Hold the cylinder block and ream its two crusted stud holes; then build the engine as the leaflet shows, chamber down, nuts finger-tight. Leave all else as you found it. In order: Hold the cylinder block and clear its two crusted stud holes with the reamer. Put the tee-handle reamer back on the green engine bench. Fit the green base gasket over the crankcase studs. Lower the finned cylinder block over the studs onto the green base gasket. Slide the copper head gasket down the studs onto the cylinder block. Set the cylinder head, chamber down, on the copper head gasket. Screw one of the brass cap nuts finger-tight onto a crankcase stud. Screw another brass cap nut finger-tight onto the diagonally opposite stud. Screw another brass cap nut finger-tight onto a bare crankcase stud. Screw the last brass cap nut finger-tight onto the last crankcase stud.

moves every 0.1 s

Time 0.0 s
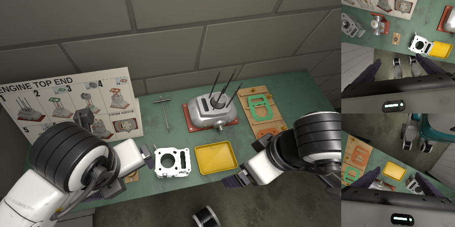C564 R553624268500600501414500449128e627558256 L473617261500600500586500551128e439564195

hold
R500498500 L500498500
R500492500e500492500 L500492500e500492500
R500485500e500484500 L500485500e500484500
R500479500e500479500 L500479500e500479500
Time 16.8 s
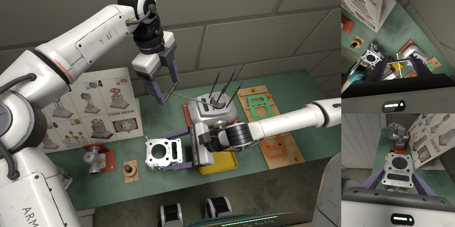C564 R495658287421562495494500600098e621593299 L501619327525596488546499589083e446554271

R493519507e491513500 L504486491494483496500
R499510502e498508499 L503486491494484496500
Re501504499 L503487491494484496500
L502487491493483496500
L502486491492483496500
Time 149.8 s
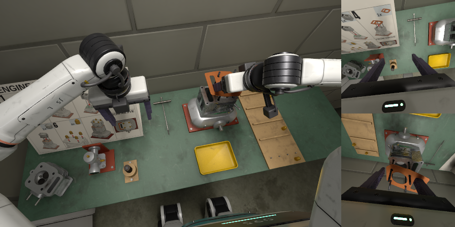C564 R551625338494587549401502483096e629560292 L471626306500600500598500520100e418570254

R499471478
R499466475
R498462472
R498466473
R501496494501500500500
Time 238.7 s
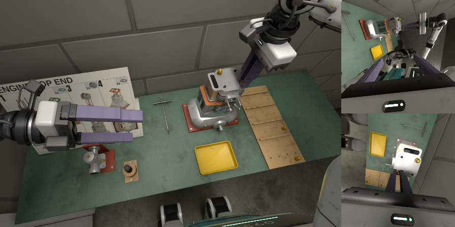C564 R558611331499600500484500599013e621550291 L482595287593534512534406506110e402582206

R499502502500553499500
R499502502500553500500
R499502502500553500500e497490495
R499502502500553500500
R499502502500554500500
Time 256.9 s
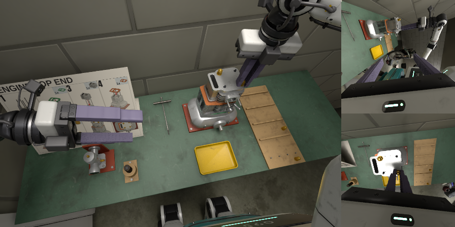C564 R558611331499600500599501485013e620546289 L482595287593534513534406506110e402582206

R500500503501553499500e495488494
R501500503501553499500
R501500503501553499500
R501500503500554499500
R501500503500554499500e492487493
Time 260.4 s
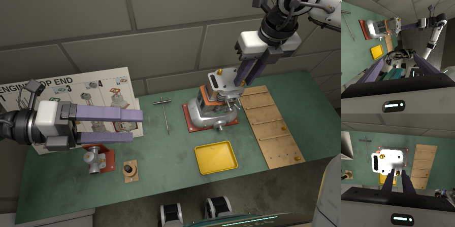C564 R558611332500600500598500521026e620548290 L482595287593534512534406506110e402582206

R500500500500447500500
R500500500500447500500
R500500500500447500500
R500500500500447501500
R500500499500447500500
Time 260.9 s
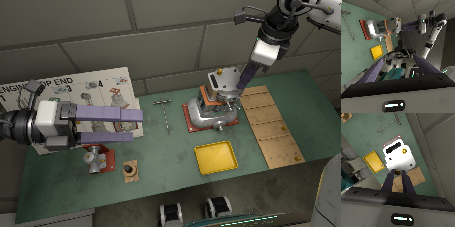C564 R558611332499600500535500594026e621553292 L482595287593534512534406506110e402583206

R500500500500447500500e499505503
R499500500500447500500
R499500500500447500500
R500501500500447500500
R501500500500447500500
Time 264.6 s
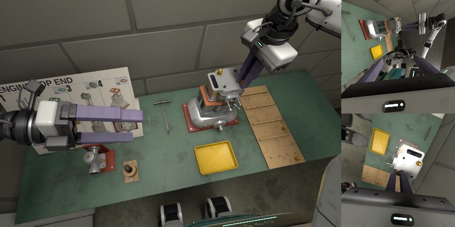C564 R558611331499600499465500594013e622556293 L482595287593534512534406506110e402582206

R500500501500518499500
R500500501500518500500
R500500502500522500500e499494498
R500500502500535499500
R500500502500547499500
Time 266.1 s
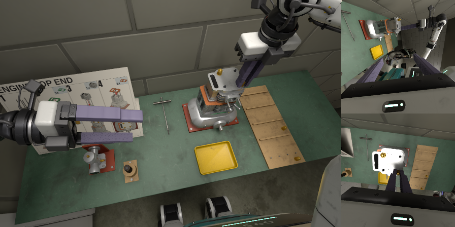C564 R558612331500600500599500513013e620548290 L482595287593534512534406506110e402583206

R500500502501517500500
R500500502501517500500
R500500502501518500500
R500500502501518500500
R500500502501517500500
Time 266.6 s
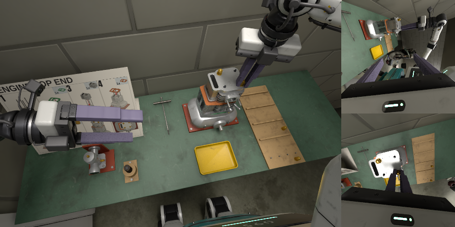C564 R558612331500600500598500480013e620546289 L482595287593534512534406506110e402583206

R500500502501521500500e497493497
R500500502501535499500
R500500502501547499500
R501500502500552499500
R501500502500553499500
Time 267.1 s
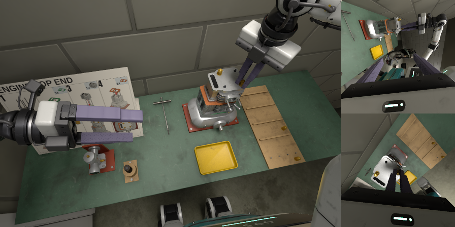C564 R558612331500600500562500422013e618542287 L482595287593534512534406506110e402583206

R501500502500554499500e493487493
R501500502500554499500
R501500502500553499500
R501500502500546499500
R501500502500527499500
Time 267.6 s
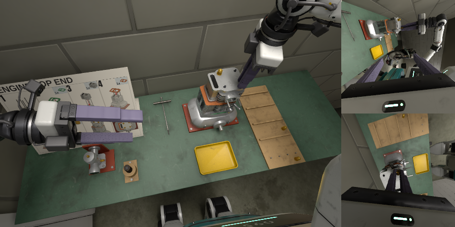C564 R558612331499600500471500404013e615537284 L482595287593534512534406506110e402582206

hold
hold
R500500500500500500500
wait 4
R500500501500500500513
hold
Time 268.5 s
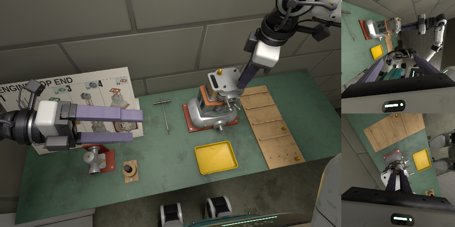C564 R558612331499600500463500407013e615536283 L482595287593534512534406506110e402582206

hold
hold
hold
R500500499
R500500500500487499500
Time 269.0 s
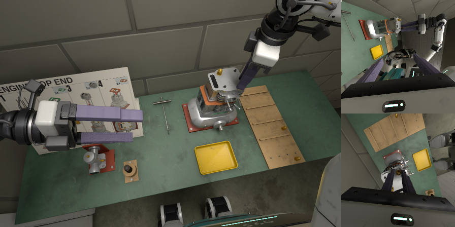C564 R558612331499600500463500407026e615536283 L482595287593534512534406506110e402582206

R501500501500465499500
R501501501500450500500
R501500500500446500500
R500500500500446500500
R499500500500445500500
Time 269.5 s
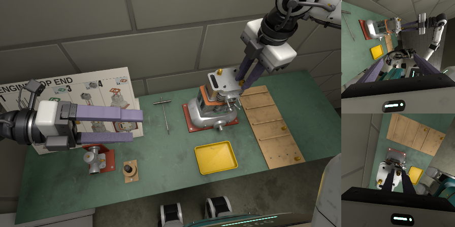C564 R558612332500600500546500411026e618542287 L482595287593534512534406506110e402582206

R500500500500445500500e504509505
R500500500500445501500
R500500500500445501500
R500501500500446500500
R500500500500446500500
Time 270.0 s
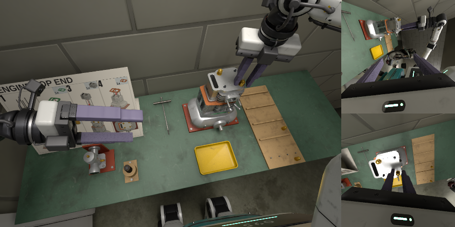C564 R558612332500600500600500493026e620547290 L482595287593534512534406506110e402582206

R500500500500445500500e501507503
R500500500500445500500
R500500500500445500500
R500500500500445501500
R500501500500445500500
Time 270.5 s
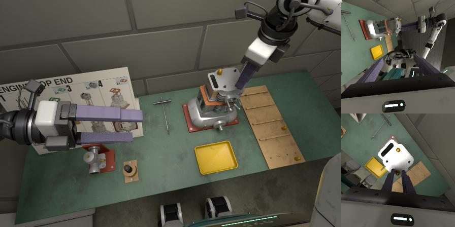C564 R558612332500600500557500582026e621552292 L482595287593534512534406506110e402583206

R500500500500445500500e500505503
R500500500500446500500
R500500500500446500500
R500501500499445500500
R500500500500445500500
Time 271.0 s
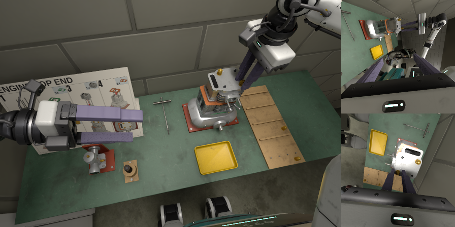C564 R558612332500600500459500591026e621556294 L482595287593534512534406506110e402582206

R499500500500445500500e499505502
R500500500500445500500
R500500500500445500500
R500500500500458500500
R500500500500480500500
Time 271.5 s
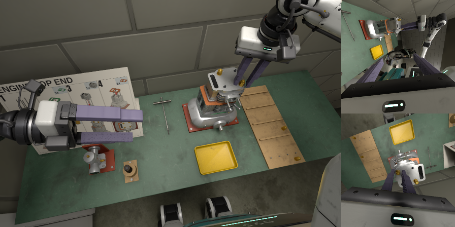C564 R558612332500600500402500519026e621560295 L482595287593534512534406506110e402582206

hold
hold
R500500500500500500474
hold
hold
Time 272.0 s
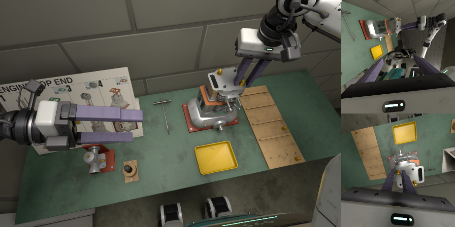C564 R558612332500600500401500514024e621560295 L482595287593534512534406506110e402582206

hold
R500500500
hold
R500500500500504500500
R500500500500523500500
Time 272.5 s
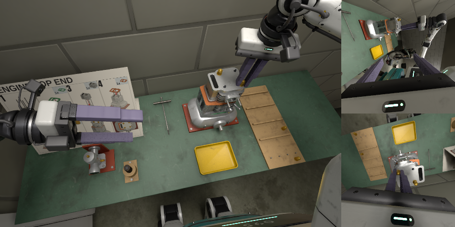C564 R558612332500600500402500521013e621560295 L482595287593534512534406506110e402582206

R500500500500543500500e500492497
R500500500500553500500
R499500500500555500500
R499500500500555500500
R499500500500554500500
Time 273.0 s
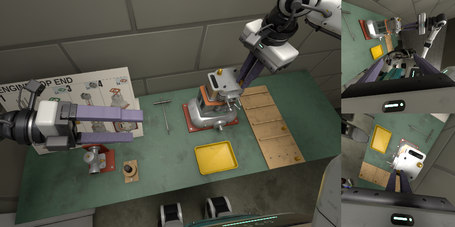C564 R558612332500600500464500593013e622557293 L482595287593534512534406506110e402583206

R499500501500554500500e499491497
R499500501500555500500
R499500501500555500500
R498500502500555500500
R499500502500555500500e497490496
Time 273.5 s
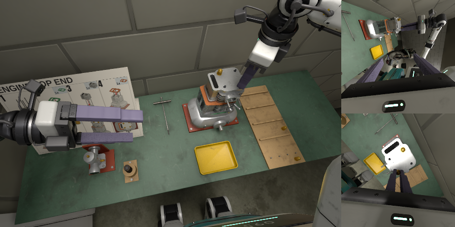C564 R558612331500600500561500579013e622553292 L482595287593534512534406506110e402582206

R499500503500555500500
R499500503500555500500
R499500503500555500500
R499500503501555500500
R500500504501555499500e496488495
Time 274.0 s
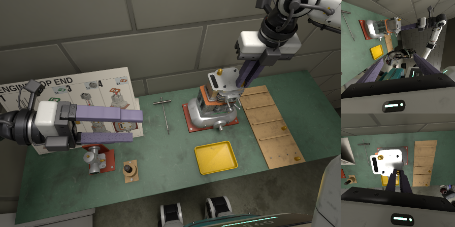C564 R558612331500600500600500490013e620548290 L482594287593534513534406506110e402583206

R500500504501556499500e495487494
R500500501500498500500
hold
R500500500
hold
hold
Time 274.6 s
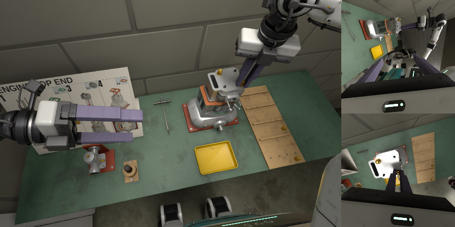C564 R558612331500600499598500481013e620547289 L482595287593534512534406506110e402582206

R500500500500504500500
R500500500500509500500
R500500500500508500500
hold
hold
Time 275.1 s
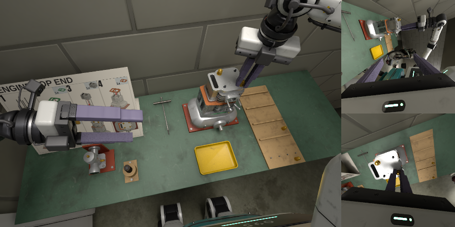C564 R558612331500600500596500473013e620547289 L482595287593534512534406506110e402582206

R500500500500502500519
hold
hold
hold
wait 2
R500499500
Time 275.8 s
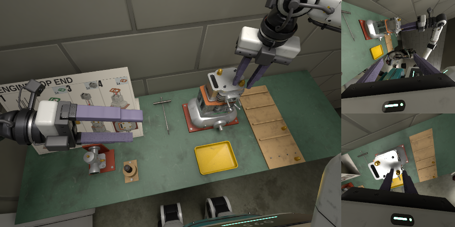C564 R558612331500600500596500472032e620546289 L482595287593534512534406506110e402582206

R500490500
R502480499500499500500
R514476497500497500500
R529479495500494500500
R541491494500492500500
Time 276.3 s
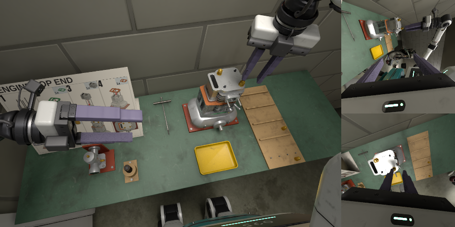C564 R564603330500600500597500476032e624544286 L482595287593534512534406506110e402582206

R548504492500491500500
R551509491500491500500
R551508491500491499500e540511480
R549512491500491499500e536513480
R545518492499491500500e534518481
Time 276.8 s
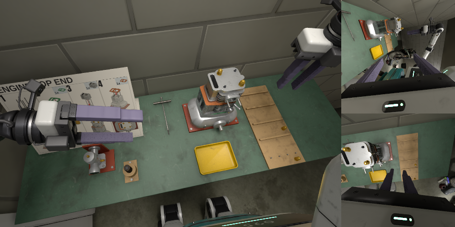C564 R591607325500600500600500493032e647550276 L482595287593534512534406506110e402582206

R539529494499492500500e529522484
R532539495500492499500e524523487
R527544495500491499500e521524488
R525546495500491500500e518522488
R523547496500491500500e516521488
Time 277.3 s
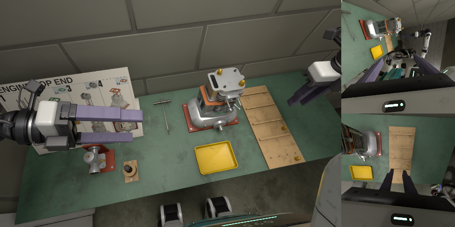C564 R608627322500600500600500510032e660563267 L482595287593534512534406506110e402582206

R522547496500491500500
R521547496500492500500
R521547496500492500500
R520548497500491500500
R519547497501491500500
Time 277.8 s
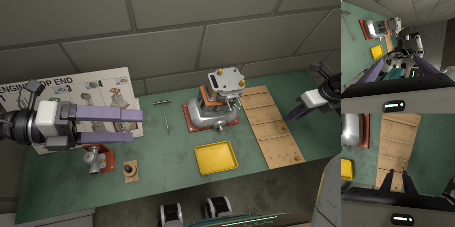C564 R620653319500600499596500526032e666574262 L482595287593534512534406506110e402583206

R516540497501493500500
R512530498501495500500
R507516499
R502505500500499500500
hold
